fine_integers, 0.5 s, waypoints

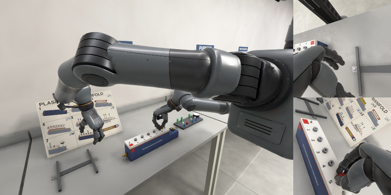R 462 153 111, 3 1 -100, 73 68 3, 2, tips 17 37 123, 24 57 124, 6 56 123, -13 42 57. L 524 513 135, 38 24 -90, 67 60 44, 72, tips 17 -2 124, 28 -91 125, 6 -91 125, -13 -41 67. Base. Camera -87 522 491, 84 -44 -30, -47 -88 -2
46190,15280,11058,12464,28630,348,232,1675,3728,12283,2438,5653,12358,560,5568,12290,-1346,4197,5724,52374,51346,13531,11823,25793,5565,7186,1694,-220,12377,2756,-9053,12488,560,-9059,12476,-1314,-4057,6651,0,0,0

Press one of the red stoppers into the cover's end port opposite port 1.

46223,15366,10605,12511,28731,60,0,1910,5574,11595,2351,4926,12053,560,4762,11949,-1323,4120,5762,52631,51542,13293,11834,25818,5522,7219,1704,-226,12379,2772,-9068,12487,560,-9075,12478,-1333,-4055,6661,-2,0,4
